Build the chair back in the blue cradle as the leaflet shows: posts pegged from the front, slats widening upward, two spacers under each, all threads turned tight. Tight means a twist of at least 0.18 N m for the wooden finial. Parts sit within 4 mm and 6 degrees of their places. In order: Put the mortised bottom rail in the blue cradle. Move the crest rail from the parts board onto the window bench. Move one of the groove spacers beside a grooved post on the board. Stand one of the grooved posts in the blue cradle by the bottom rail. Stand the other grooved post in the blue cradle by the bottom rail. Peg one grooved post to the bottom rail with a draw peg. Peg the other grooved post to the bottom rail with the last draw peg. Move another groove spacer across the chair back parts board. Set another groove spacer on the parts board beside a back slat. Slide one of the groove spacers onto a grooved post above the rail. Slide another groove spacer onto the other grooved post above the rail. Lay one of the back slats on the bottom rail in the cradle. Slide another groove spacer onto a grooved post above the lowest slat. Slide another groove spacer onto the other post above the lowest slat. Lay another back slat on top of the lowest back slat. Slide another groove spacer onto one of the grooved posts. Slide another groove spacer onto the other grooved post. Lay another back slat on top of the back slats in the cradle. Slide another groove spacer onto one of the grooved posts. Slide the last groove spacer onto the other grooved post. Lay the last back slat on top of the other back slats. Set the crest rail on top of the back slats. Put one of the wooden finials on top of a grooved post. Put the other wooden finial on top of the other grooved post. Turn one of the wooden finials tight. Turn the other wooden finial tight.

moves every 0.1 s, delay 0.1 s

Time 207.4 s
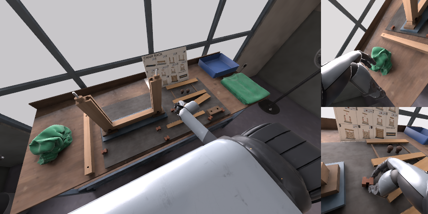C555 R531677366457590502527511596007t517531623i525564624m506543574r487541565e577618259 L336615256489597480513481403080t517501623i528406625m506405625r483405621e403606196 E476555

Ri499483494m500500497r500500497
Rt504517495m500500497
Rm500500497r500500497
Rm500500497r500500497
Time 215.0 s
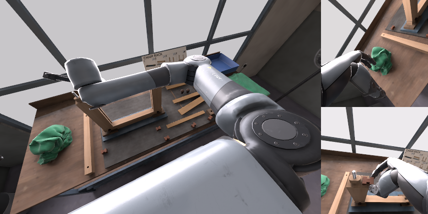C555 R424593327460590486492512599006t517532623i525564624m506545563r486543556e532561332 L336614256489597480513481403080t517501623i528406625m506405625r483405621e403606196 E476555

hold
hold
R500502500500499499500
R499501501501499499500
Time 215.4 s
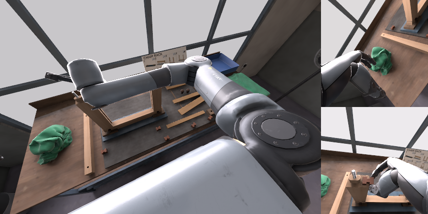C555 R424593327459590485491512599006t516532623i525563624m506545563r486543556e533562332 L336614256489597480513481403080t517501623i528406625m506405625r483405621e403606196 E476555

R499499501502499498500
R498497500502498498500
R498496500502498498500
R499497500502498498500
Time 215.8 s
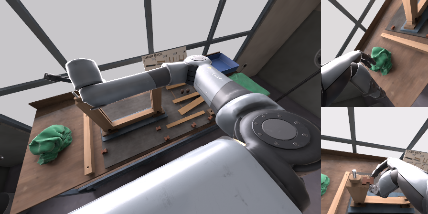C555 R423593327461591486489511599006t516532623i525563624m506545563r486543556e532561332 L336614256489597480513481403080t517501623i528406625m506405625r483405621e403606196 E476555

R500500500502499499500
R500502500501499500500
R500504500500499501500e504499501
R501506500499500502500
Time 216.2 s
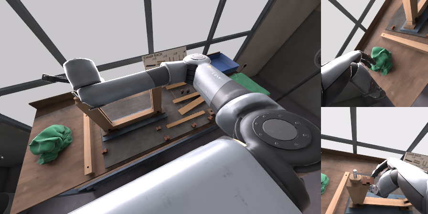C555 R423592327463592487487508599006t516532623i525563624m506545563r486543556e531560332 L336614256489597480513481403080t517501623i528406625m506405625r483405621e403606196 E476555

R501507500499500502500
R500507500499500502500
R500505500
R500503500500500501500
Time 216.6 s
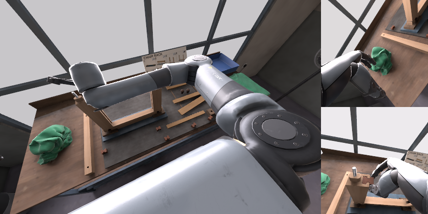C555 R423595327461591486487509599006t516532623i525563624m506545563r486543556e533561332 L336614256489597480513481403080t517501623i528406625m506405625r483405621e403606196 E476555

hold
hold
hold
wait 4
R500507499
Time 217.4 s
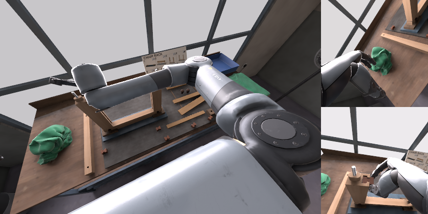C555 R423596327460591486487509599006t516532623i525563624m506545563r486543556e534562332 L336614256489597480513481403080t517501623i528406625m506405625r483405621e403606196 E476555

R500516499
R500525500
R500531501500500501500
R500536500e504513497
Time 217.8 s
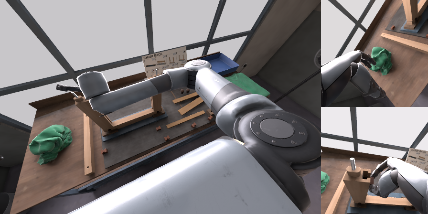C555 R423604327460590486487509599006t516532623i525563624m506545563r486543556e534565331 L336615256489597480513481403080t517501623i528406625m506405625r483405621e403606196 E476555

R501538500
R501538500
R500538500501500501500
R500538500
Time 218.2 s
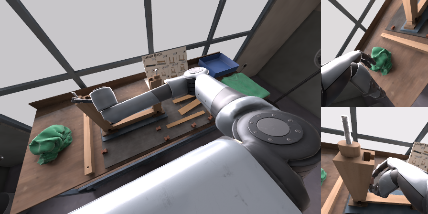C555 R423620327459590486487509599006t516532623i525563624m506545563r486543556e535572329 L336614256489597480513481403080t517501623i528406625m506405625r483405621e403606196 E476555

R500537500e500514494
R500537499500499501500e499513494
R500537500e499515493
R500538500e499517491
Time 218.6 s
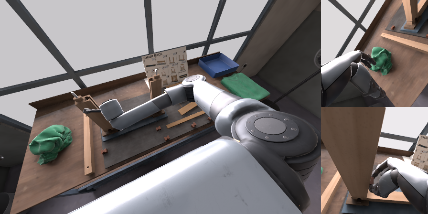C555 R423636327458590486486509599006t516532623i525564624m506545563r486543556e535578326 L336614256489597480513481403080t517501623i528406625m506405625r483405621e403606196 E476555

R500537500e498516491
R500534499e497514491
R500531500e497513491
R500525500e498510493
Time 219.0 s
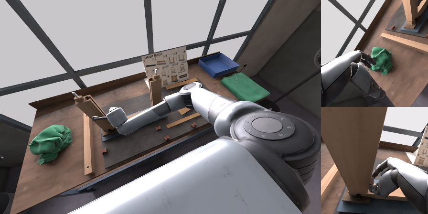C555 R423651327458590486486509599006t516532623i525564624m506545563r486543556e534585323 L336614256489597480513481403080t517501623i528406625m506405625r483405621e403606196 E476555

R500519499
R500512500
R500506500
R500503500
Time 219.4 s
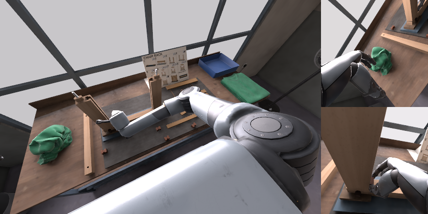C555 R423658327458590486486509599006t517532623i525563624m506545563r486543556e533589320 L336615256489597480513481403080t517501623i528406625m506405625r483405621e403606196 E476555

hold
hold
Li500499500m500501500
Lt500503500i500496500m500514498r501507500
Lt500507500i501493500m500538482r503533491
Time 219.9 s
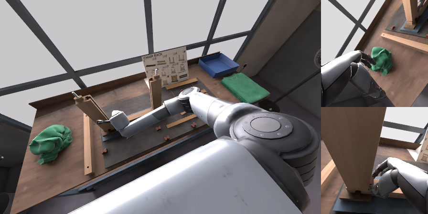C555 R423659327458590486486509599006t517532623i525564624m506545563r486543556e533589320 L336614256489597480513481403080t517501623i528405625m506406625r483405621e403606196 E476555

Lt500510499i501491499m500545464r504551469
Lt500508498m500535459r503544452
Lm500515471r501521458
Lr500505475
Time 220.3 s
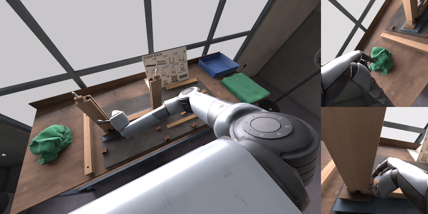C555 R423659327458590486486509599006t517532623i525564624m506545563r486543556e533589320 L336614256489597480513481403071t517512622i529396624m506454586r487458583e403606196 E476555

Lm500502493
Lm500500495r500501496
Rt502509498i499491497 L502501505500499499500t500491502i499505501
Rt500499500i500499500 L506504514501498498500t500486502i499511501
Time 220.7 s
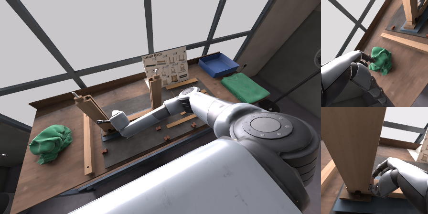C555 R423659327458590486486509599006t517532623i525564624m506545563r486543556e533589320 L336614256489597480514481403070t517513622i529395624m506456575r487460567e403606196 E476555

Ri500501500 L511508526502496496500t500486502i499511501
Rt500498500i500501500 L516512538503495494500i499511500
Rt500498500i500502500 L519514545504494493500i499511500
Rt500497500i500502500 L521515548504493493500i499511500
